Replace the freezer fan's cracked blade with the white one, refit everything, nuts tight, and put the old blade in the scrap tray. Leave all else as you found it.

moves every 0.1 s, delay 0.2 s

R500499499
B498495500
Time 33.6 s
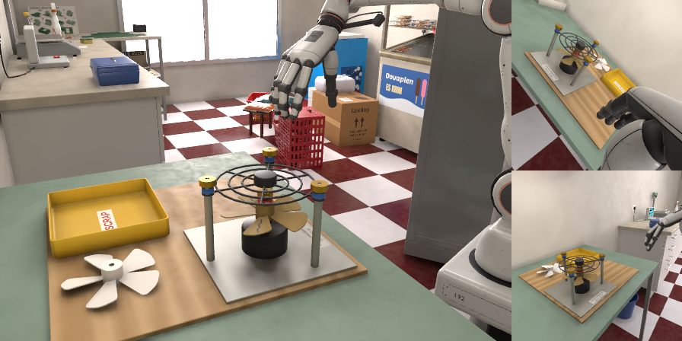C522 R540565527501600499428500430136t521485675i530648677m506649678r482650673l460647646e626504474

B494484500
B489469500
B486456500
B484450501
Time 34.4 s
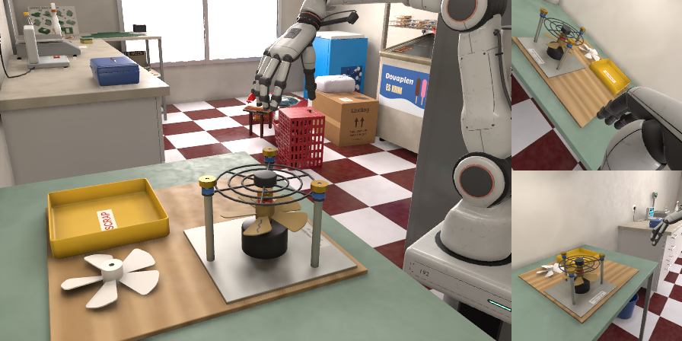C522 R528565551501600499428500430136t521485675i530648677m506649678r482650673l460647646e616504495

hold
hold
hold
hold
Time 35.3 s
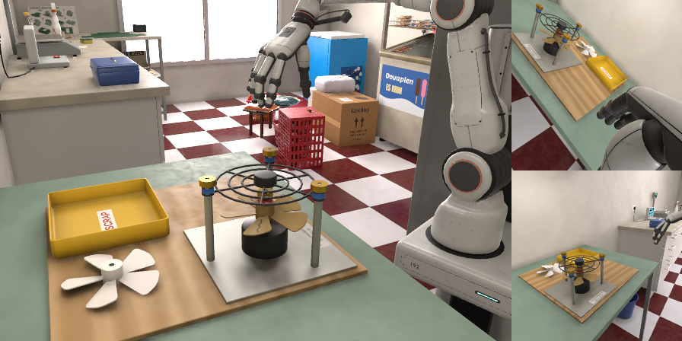C522 R526565555501600499428500430136t521484675i530648677m506649678r482650673l460647646e612504503

Ri502500500m502500500r500454496l502475509
Ri503500500m503500500r502414462l507431500
Rr503425433l510413463
Rr503462431l506442435
Rr501493461l502481443
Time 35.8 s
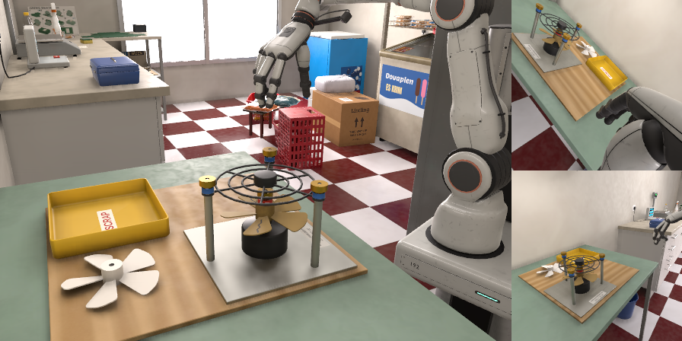C522 R526565555501600499428500430136t521485675i532648677m508649678r484576651l465594653e612504503

Ri501500500r501499487l500500474
Rr500500497l501500497
R500497499r500500498l501500497
R500491499
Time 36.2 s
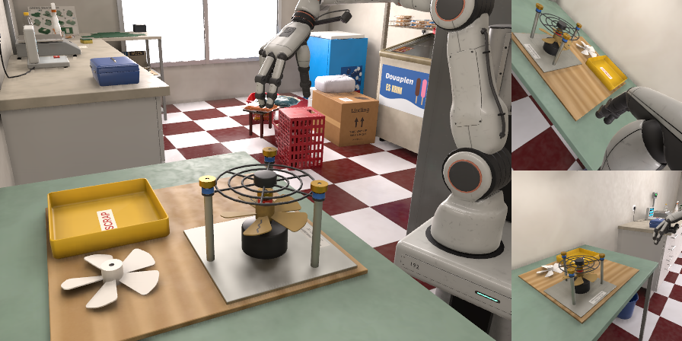C522 R526565555501600499428500430136t521484675i534648677m509649678r486557596l469555587e612504503

R500486497t500505501i500492501m500495500
R500484495500501500500t500510501i500487501m500489500
R499486486500503500500t500511501i500487500m500488500
R497490473500506500500t500513500i500489500m500488500
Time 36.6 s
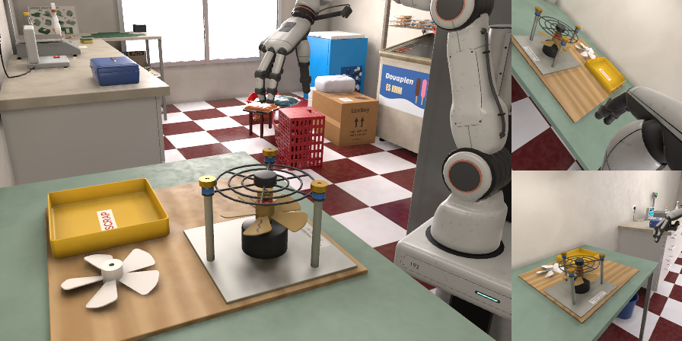C522 R526561555500600499428500430136t521487676i534643678m509646678r486557594l470555585e612504503

R495492459500507500500t500512500i500488500m500488500
R494494448500508500500t500512500i500488500m500488500
R493496441500510501500t500513500i500488500m501488500
R492498440500511501500t500512500i500488500m501488500
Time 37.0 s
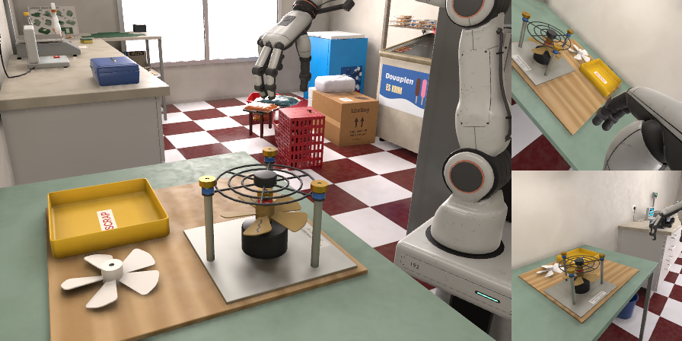C522 R524557542501600499422500437103t522504676i534626678m508629678r486557594l470555585e617502495

R492498439500511501500t500511500i500488500m500488500
R493498439500512501500t500510500i500488500m500488500
R493497439500512502500t500510500i500488500m500488500
R492497438499512502500t500509500i500488500m500488500
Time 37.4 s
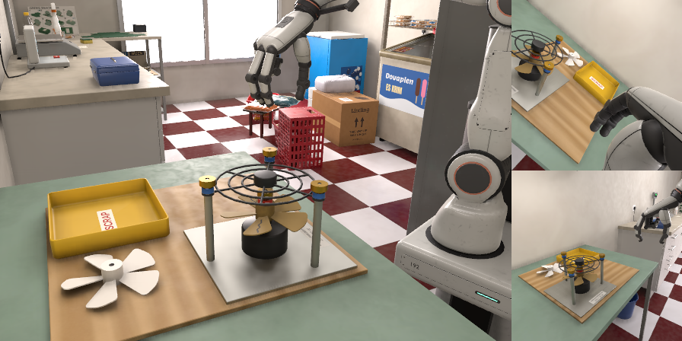C522 R520556516502600500413502451072t522518677i534610678m509614678r486557594l470555585e631501482

R492498438499513502500t500509500i500488500m500488500
R492498440499512501500t500510500i500495500m500488500
R492498440499511501500t500510500i500496500m500495500
R492499439499511502500t500501500
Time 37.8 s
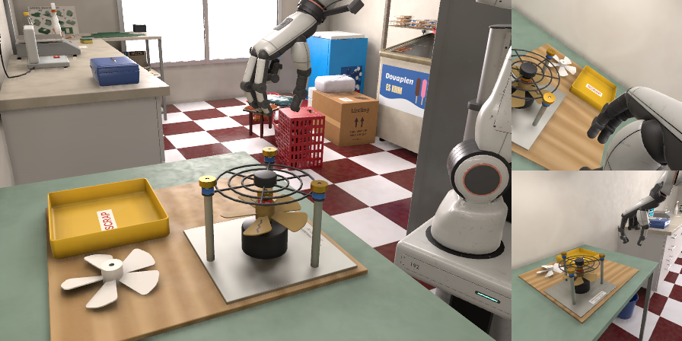C522 R517555490501600500405501468045t522530677i534595678m509598678r486557594l470555585e644502479

R492500441499510502500t500507498i499493498m500495498r500500498l500500498
R493501449499509501500t500501500i500499500m500498500r500501500l501500500
R494504462499507501500t500504500
R496506476499506501500m500501501r500500501
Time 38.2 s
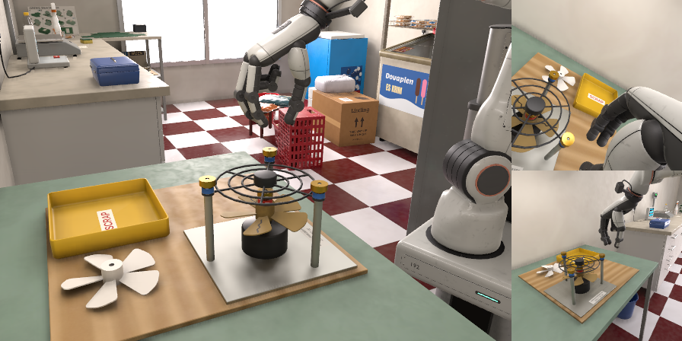C522 R513555465501600500401501484032t522538676i533590677m509592677r486557593l469555584e647503485

R499505488499504501500t501510498i499495499m500495498r500500498l500500499
R500502495t499500500i500501500m500499500r500499500l500501500
R500500499t499499500i500501500m500501500l500501500
Rt499497501m500503501r500500501l500500501
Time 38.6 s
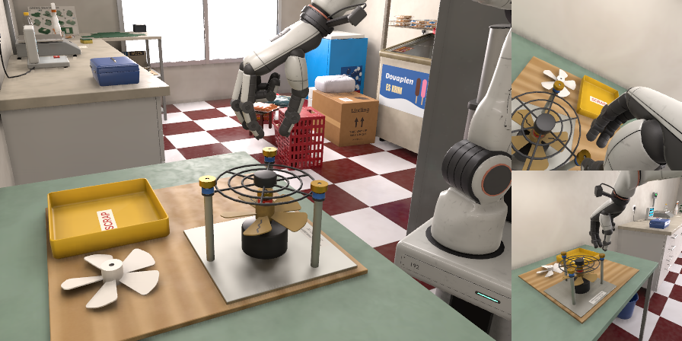C522 R511557456500600500400500492024t522544675i533589678m509590677r486557593l470555584e645502488

R500500501500500500500
hold
hold
R500502502
R500504504500501500500
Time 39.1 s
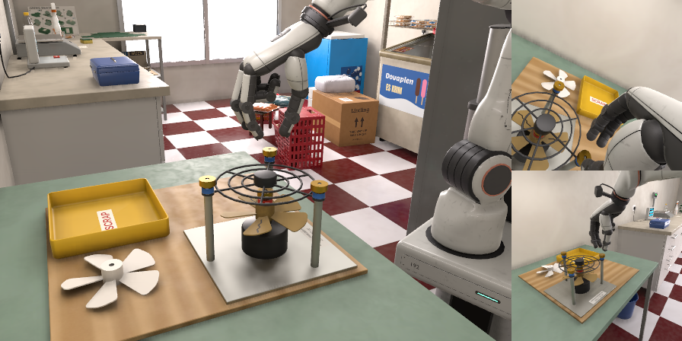C522 R511557456500600500400500492030t521541676i533592678m509592678r486557594l469556585e645502488

R500507503
R501510501
R501515500
R500517500
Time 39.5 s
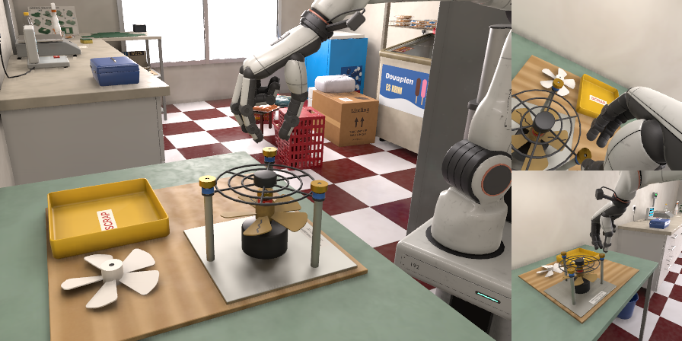C522 R511560457500600500400500493030t521541676i533592678m509592678r486557594l469556585e645503488

R500515501
R500510501t500503500i500498500m500498500
R500505500500500500500t500505500i500495500m500495500
R500502500
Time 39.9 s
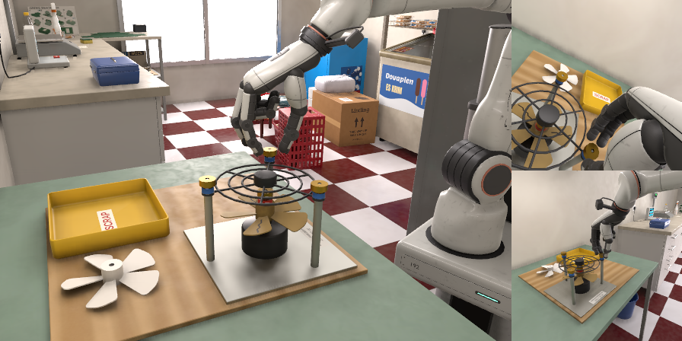C522 R511566457500600500400500492029t521541676i533592678m509592678r486557594l469556585e645503488

R500501500t500504500i500495500m500495500
Rt500499500i500495500m499500500
Rt501511497i499495499m499494498r500501498l501500498
R501500500500498500500t503526491i498489495m499488494r500500496l501500496
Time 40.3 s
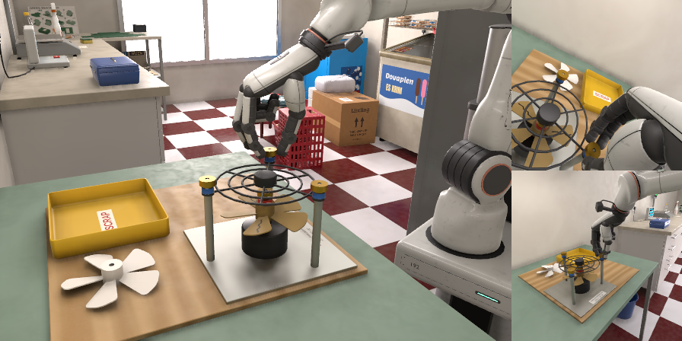C522 R511567457500600500400500492021t521545677i534586678m509588678r486557594l469556585e645503488

R501500500500489499500t503529490i498488495m500487494r500500496
R501500501500479499500r500500496l501501496
R500499501500474500500t502529489i497486495m500486494r500500496l501501496
R500499500500473500500t503533487i497484494m499484493r500500496
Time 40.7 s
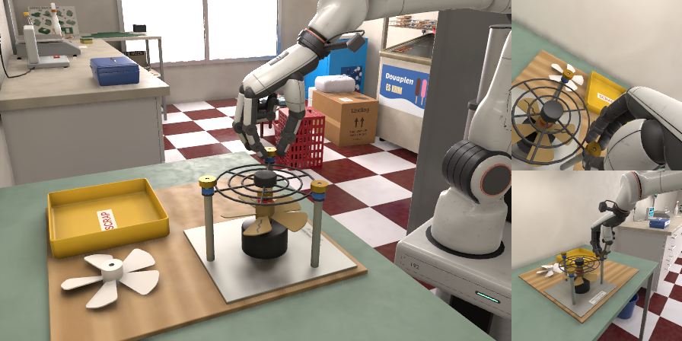C522 R511568457501600501402501481016t522548676i534585677m508586677r486557590l470556581e645503488

R500499500499472500500t504536484i497482493m499482492r500501496l500501497
R500499501499472500500t504538483i497481492m499481491r500501496l500501497
R499499500499472500500r500501496l500501497
R499499500500469500500r499501496l500501497
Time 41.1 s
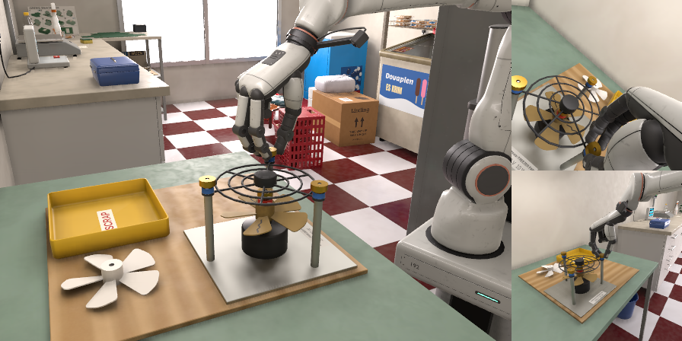C522 R512568457500600501418501443015t522549675i534584677m508586677r486557585l470557577e640502485

R499499500500470500500t504537484i496483493m500483492
R499499500499483499500t503536485i496483494m500484493r499502498l500501498
Rt503535486
Rt502534486i497483494m500485493r500502499
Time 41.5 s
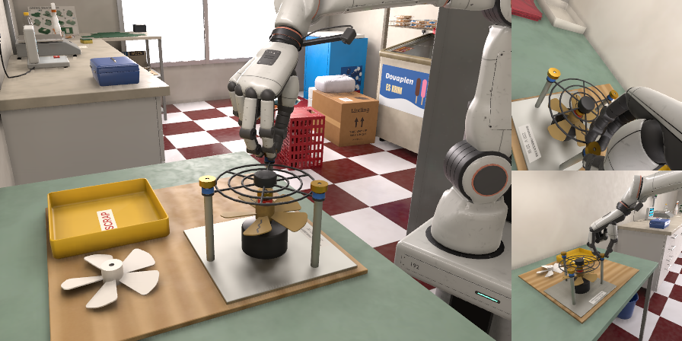C522 R511568458499600500448500415015t522549675i534584677m508585677r486558581l469559573e629501484

R500499499500500500500t502532487i497484494m500486493r500502499
Rt502531487
Rt502531488m500486494
Rt501521493i498490496m500491496
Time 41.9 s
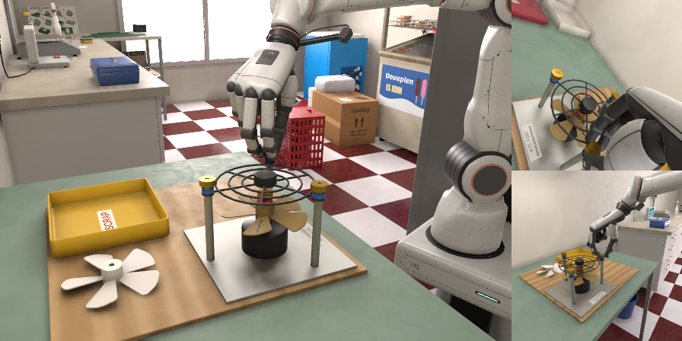C522 R511568458500600499449499414016t522548676i534585677m508585677r486561579l469559572e627501484

Rt500505499i500498499m500498499
Rt500499500i500501500m500501500r500499500
Ri500502500m500501500
Rt500499499i500502500m500502500
Rt500499500i500502500m500503500
Rt500496500i500504500m500505500r500499502l500499502
Rt499495500r500496505l501496504
R500500499501501500500t499496500m501502500r500498508l501497507
R499500498500506500500t499499501i499502501l501499504
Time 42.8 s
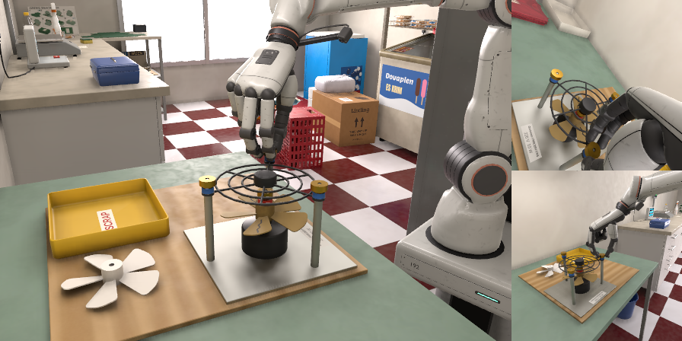C522 R511567457500600499449499414024t522544676i534589677m508590677r486560580l469559573e627501484

R494499497500509500500r500500504l501500503
R483498498500508500500r500500503l501500502
R475499495500507500500t500501500r500500503l500500502
R476500485500506500500r500500503l500500502
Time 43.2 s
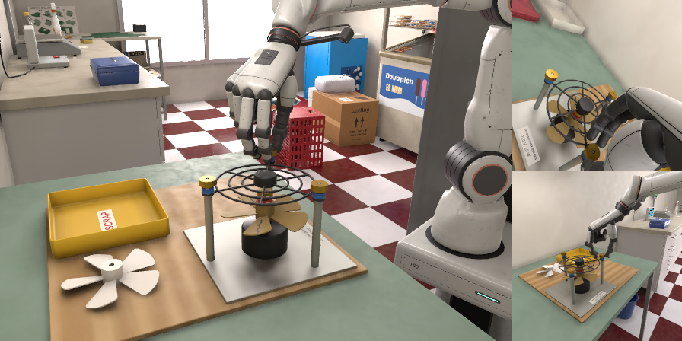C522 R509567456500600500442500419032t521538677i533592678m509592677r486557588l470556579e627501484

R488500475500506501500t501507499r500500503l500500502
R505499474500506501500t503507499r500500503l501500502
R520498482499506501500t505506499l501500503
R527499498499506501500t506501500
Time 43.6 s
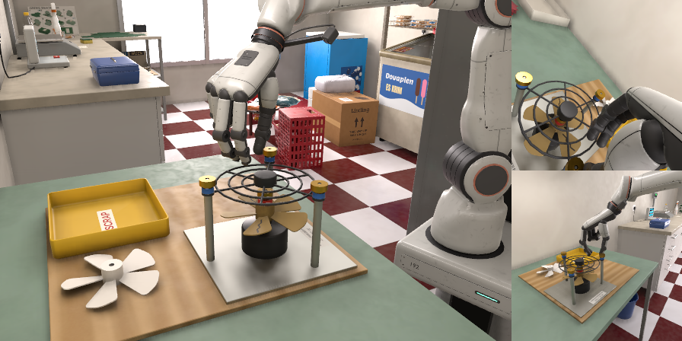C522 R501568452501600500435501424033t517538677i533592678m509592677r486557592l469556582e622501484

R525500514500506501500t503498500
R512500525500506500500t500495501
R497499528500506500500t498494501
R481499521500505500500t495494501
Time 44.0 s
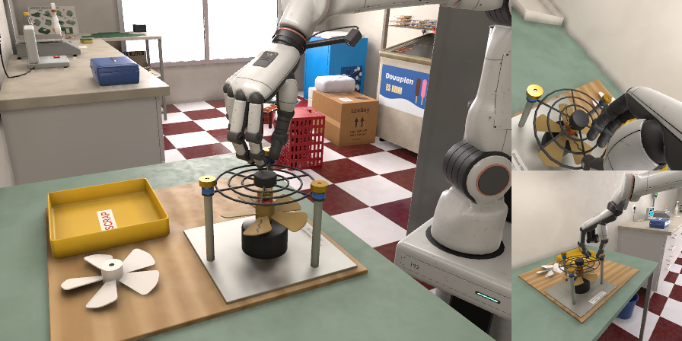C522 R510567449500600500429500430025t524546676i533592678m509592677r486557594l470556584e633501484

R472499510501505500500t492497500
R473500492501505500500t492504499
R482500479500506500500t496507499
R499499474500506500500t500508499
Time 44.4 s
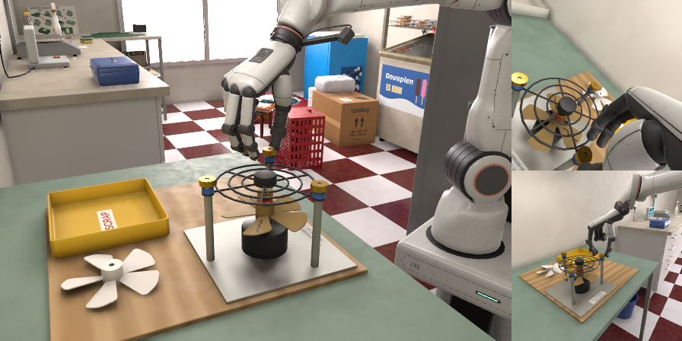C522 R505567458500600499423500436037t522533678i533592678m509592677r486557594l470556584e631501484

R514499478500506501500t504507499
R525499491500506501500t508503500
R527500506500506501500t507497501
R518500521500506500500t505492502
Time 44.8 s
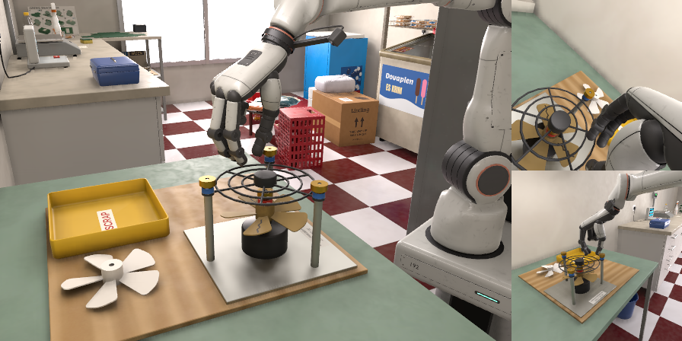C522 R502567449501600500418501443025t515546675i533592678m509592677r486557594l470556584e629501484

R505500529500506500500t500490502
R487500526500505500500t496490502
R474500516501505500500t492495501
R471500498501506499500t493502500
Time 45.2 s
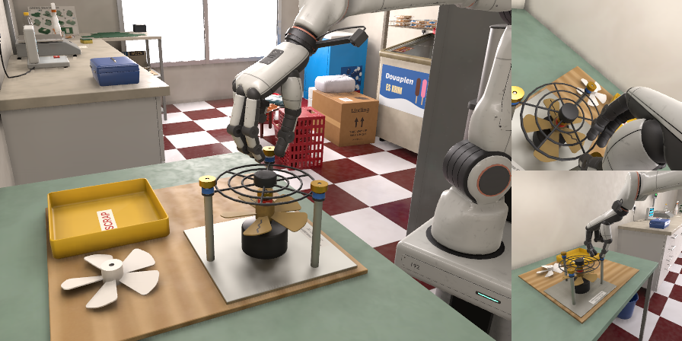C522 R510567455500600499413500451028t529543676i533592678m509592677r486557594l470556584e640502485

R478500483500506500500t496507499
R493500475500506500500t500509499
R509499475500506500500t505509499
R523500485500506501500t508504500
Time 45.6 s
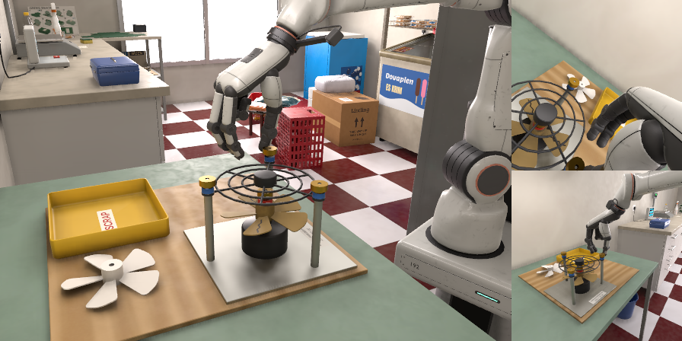C522 R500567456501600500409500458037t515534677i533592678m509592677r486557594l470556584e631501484

R528501501500506501500t508497501
R523500517500506500500t505493501
R510500527500506500500t500489502
R493500527500506500500t496491501
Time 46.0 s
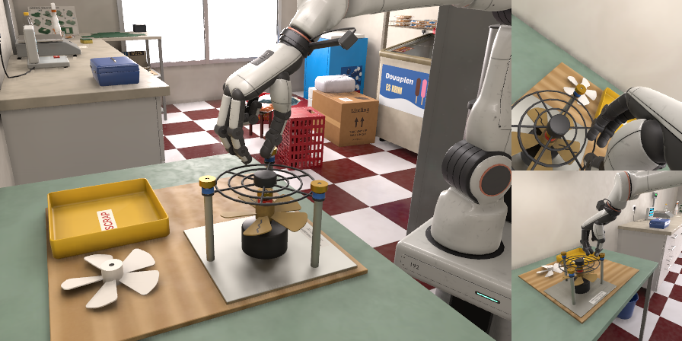C522 R506567450500600500406500466021t524550675i533592678m509592677r486557594l470556585e638501486

R478500520501505499500t492495501
R471500504501505499500t493502500
R474500489500506500500t496507499
R488499477500506500500t500510499
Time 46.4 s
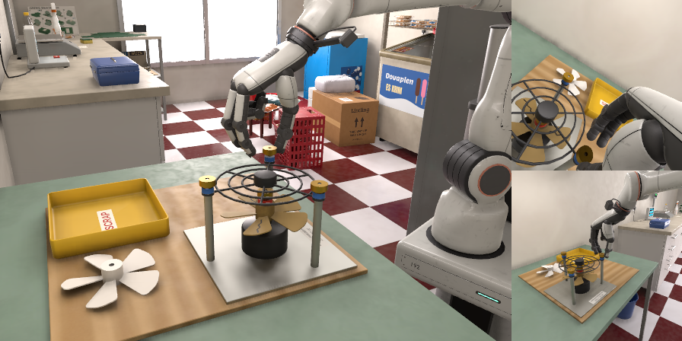C522 R506567460500600500403500475039t524532678i533592678m509592677r486557594l470556585e639502485

R504499475501506501500t503507499
R520499482500506501500t505501500
R528500496500506501500t504498500
R525500513500506500500t501494501
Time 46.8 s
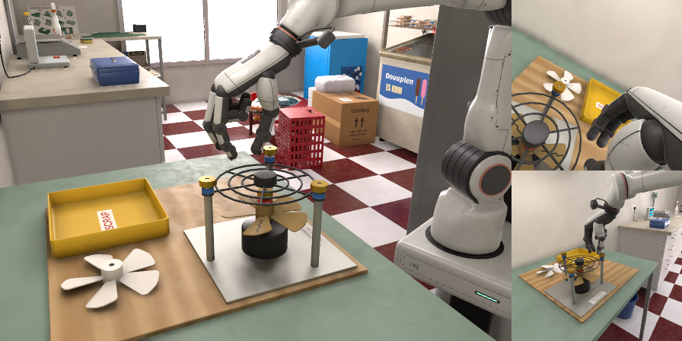C522 R500567453501600500401501483027t518544676i533592678m509592677r486557594l470556585e633501485

R518500521500505499500t499494501
R511499516t496496501
R507499506t496499500
Rt498500500
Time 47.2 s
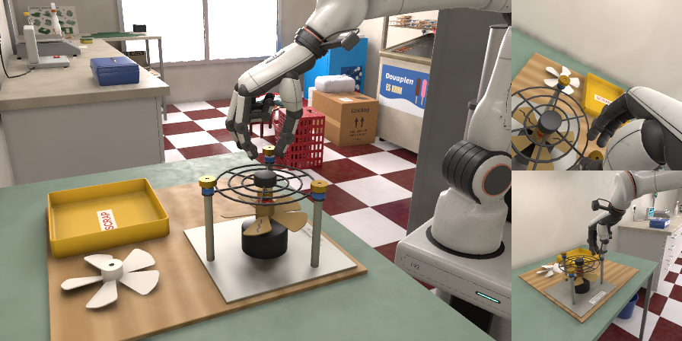C522 R510567456500600500400500492031t525540677i533592678m509592677r486557594l470556585e643502488

Rt500501500
hold
Rt500501500
hold
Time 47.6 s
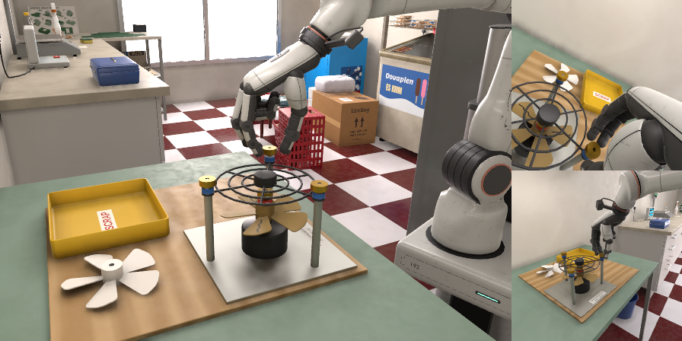C522 R511566457500600500400500492031t521540677i533592678m509592677r486557594l470556585e645503488

R500499500
Rt500504500i500495500m500497501
R500499500500499500500t500505500i500494500m500496501
Rt500505500i500494500m500496500
Rt500501499i500498499m500499499
R500500500500501500500t501509497i500495498m500495498r500500498l500500498
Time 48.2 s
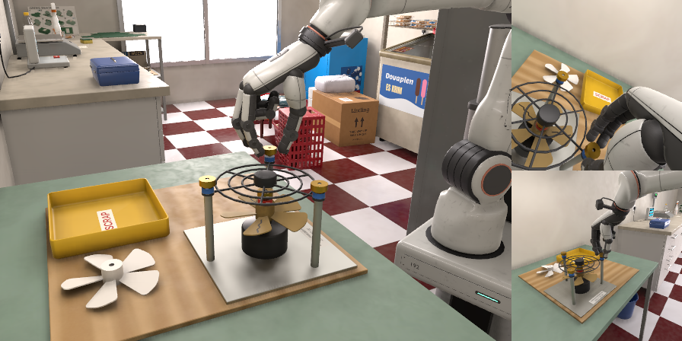C522 R511566457501600500400501492024t521544677i533588678m509589678r486557594l470556585e645503488

Rt502518494i499492497m499491496r500500496l501500496
R501500500500497500500t502526491i498488496m499487495r500500496
R501499500500487500500t503529490i497486495m499486494r500500496l501501496
R500499501500478500500t503530490i497485495m500485494r500500496l501501496
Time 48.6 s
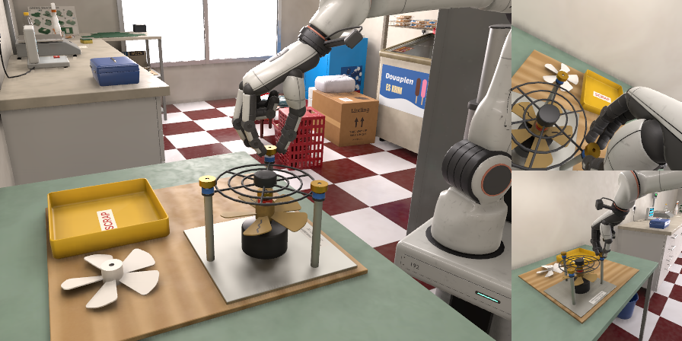C522 R511566457501600500400501492018t522547676i534585677m509587677r486557592l470556582e645503488

R500499501500473500500t503530489m500484493r500500496
R500499501500473500500t503528490m500485494r499501496l500501497
R499499501499473501500t502525491i498486495m499486494r499501496l500501497
R499499501499472500500t502521493i498488496m499488495r500501496l500501497
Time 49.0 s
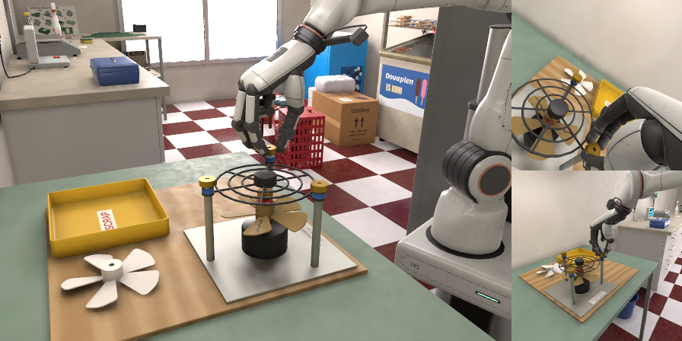C522 R511566457501600501406501465016t522549676i533585678m509587677r487557586l471557578e643502486

R499499501499470500500t502519494i498490497m499490496r500501497l500501497
R499499500499470500500t501517494i498491497m500491496r500502497
R499499500499481499500t501517495l500501498
R500500500499493499500t501515495i499492497m500492497r499502499l500501499
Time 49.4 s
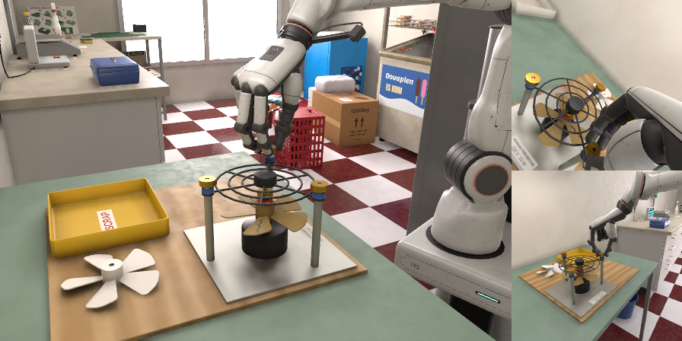C522 R511566457500600500430500429016t522548676i534585678m508586677r486558582l470558574e635501484

Rm500493497r499502499
R500499500t501516495
hold
R500497500t501518494m500492496
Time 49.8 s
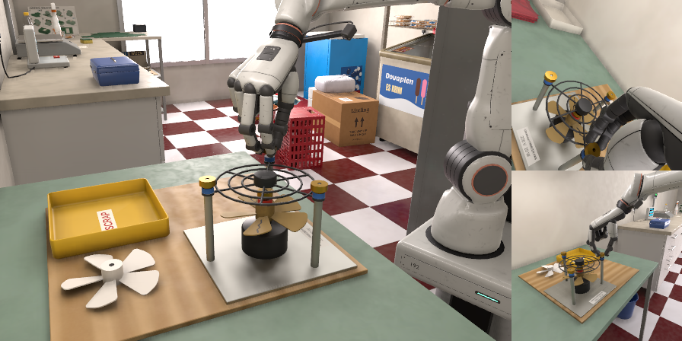C522 R511566457500600499443499418017t521548676i534584677m508586677r486560580l469559572e630501484

R500494500
R500490500
R501488501501501500500t502519494i498491497m500491497
R501488505501504500500
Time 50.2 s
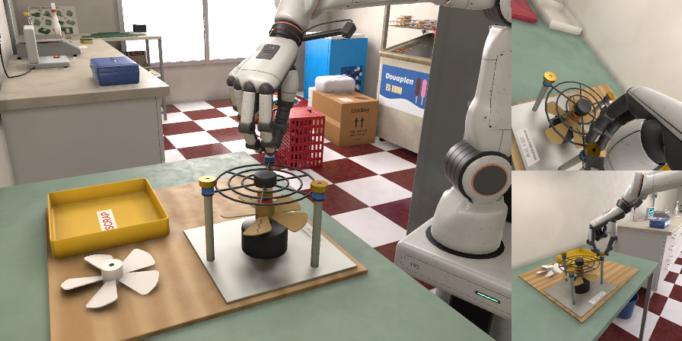C522 R511565457500600499443499418017t521548676i534584677m509586677r486561580l469560572e629501484

R502491510500508500500t502520494m500490496
R504497522500512500500
R506503532500515500500t502519494
R506507534500517500500t502518494
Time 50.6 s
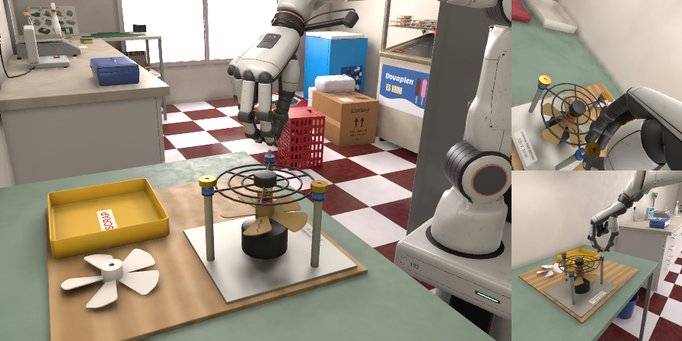C522 R511560460500600500438500422016t521548676i534584677m509587678r486561580l469560572e631501484

R505511531500519500500
R504519525501520500500t502517494i498492497m499491496
R504528520502520500500
R503538516502519500500t502517495
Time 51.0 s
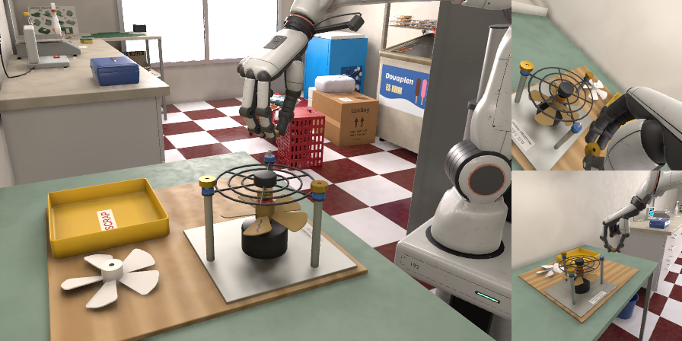C522 R514563473500600499420499440016t521548676i534584677m509587677r486561580l469560572e640502482

R503545513501519500500t502519494i498490497m500490496
R502551508501517500500t503521493i498489497m500489496
R501554505501515500500t503522493i498488497
R501548502501511501500
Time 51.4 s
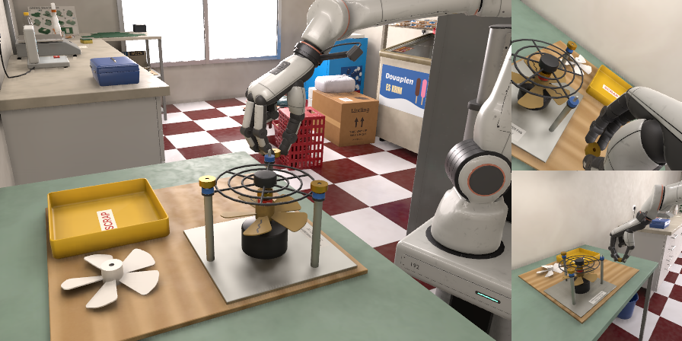C522 R515579481501600499406501465016t521548676i534585677m508587677r486561580l469560572e646503481

R501538500501507501500t502520493i497489496
R500524500501504501500t502518494i497490496m500490496
R500515500t502513496i498493497m500493497
R500507499t501505499i500498499m500498499
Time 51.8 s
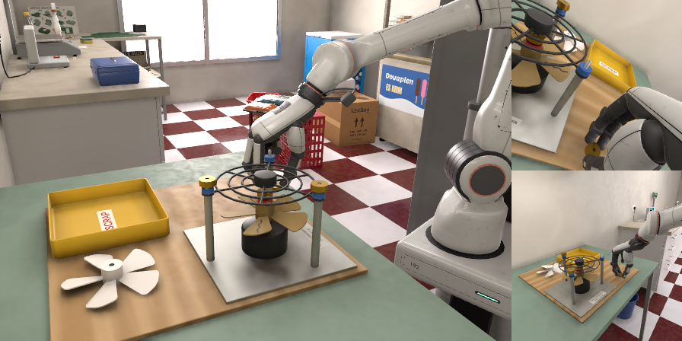C522 R516599482501600500402501482016t521548676i534584678m508587678r486561580l469560572e645502482

Rt501500500i501500500m500501500
R500500500t500499500i501501500m500501500
Rt500499500i500502501m500502500
Rt500498500i500502500m500502500
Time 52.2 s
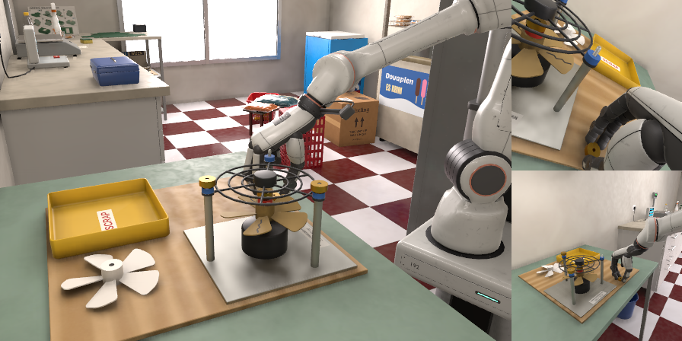C522 R515603482500600500401501484019t522547676i534585678m508588678r486561580l469560572e644502482

Ri500502500m500502500
hold
R500499500t500498500i500504500m500502500r500498503l500499502
R500493500t500496500i499505500m500503500r500497509l501497507
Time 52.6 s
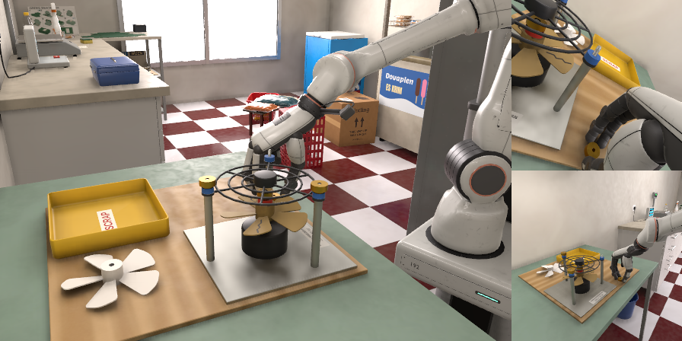C522 R515603482500600500401500484024t521544676i535588678m509590678r486561580l469560572e644502482

R501485500t500497500i499503500m500501500r501499507l500498505
R501472499r501499504l501498508
R501461498500499499500r500500503l501499506
R501451495l501499505
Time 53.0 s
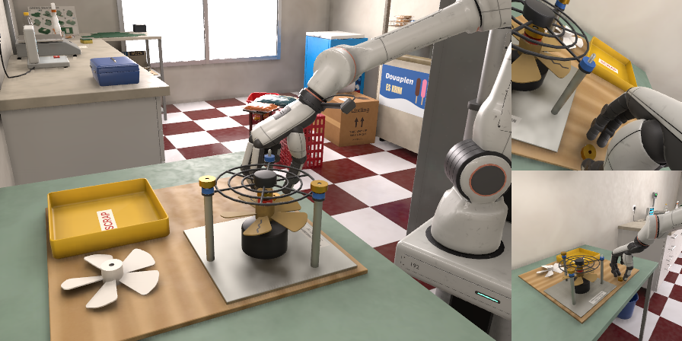C522 R516598482500600500401500484030t521541676i534592678m509593678r486558587l469557578e645502482

R501449492500498500500r499500503
R503453488500497500500r500500503
R504459484r500500503l501500501
R504465479500497499500r500500503
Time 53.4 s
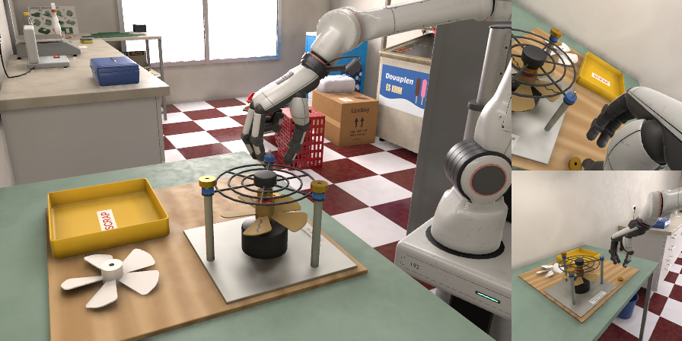C522 R516578480500600501402500481030t521541676i534592678m509592678r486558590l470556584e650504482

R505471476499497500500
R506477472499497500500
R508482467499497500500
R509488459499497499500
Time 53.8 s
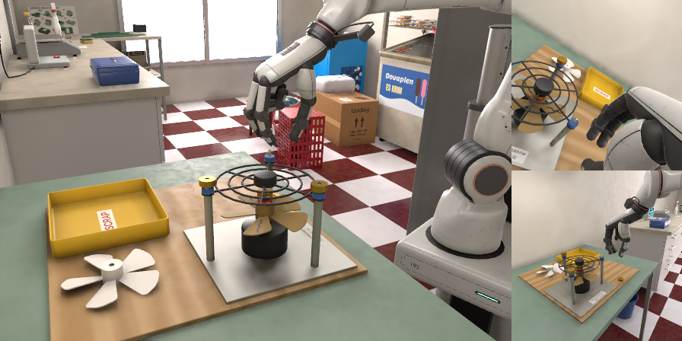C522 R518564470500600500402500478030t521541676i534592678m509592678r486558594l470556585e653504484

R511491452499496499500
R512493446500496500500
R513493441499497500500
R514494440499497500500
